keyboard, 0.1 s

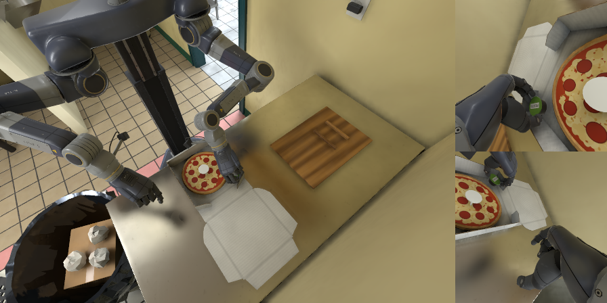R -294 638 212, -6 98 -16, 95 1 -33, 49, tips 15 3 124, 15 91 126, 6 44 74, -10 40 66, -21 39 59. L -19 728 330, 35 94 7, -19 0 98, 36, tips 16 -22 125, 23 -76 125, 6 -70 126, -10 -41 60, -21 -40 54. Base. Camera 1666, -5 86 51, 100 6 0

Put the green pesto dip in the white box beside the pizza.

R> x1 L> f7 x14
